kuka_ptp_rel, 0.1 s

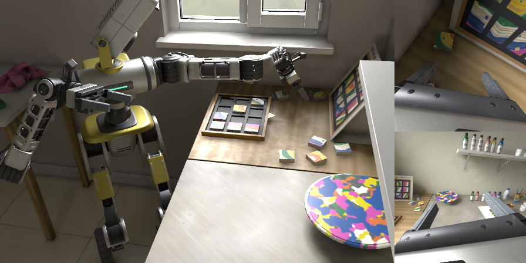R joints 64 31 -24 130 -121 68 9, 432 -43 401, 65 76 -7, 74 -60 31, 110. L joints 100 47 97 90 117 63 -74, 88 775 70, 16 54 -83, 96 -29 0, 107. Torso joints 287. Base. Camera 1419 -150 946, -79 26 -56, 35 94 -6

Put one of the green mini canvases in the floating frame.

L: PTP_REL {A1 -1.25, A2 2.52, A3 1.04, A4 -6.05, A5 -0.78, A6 -2.91, A7 3.69}
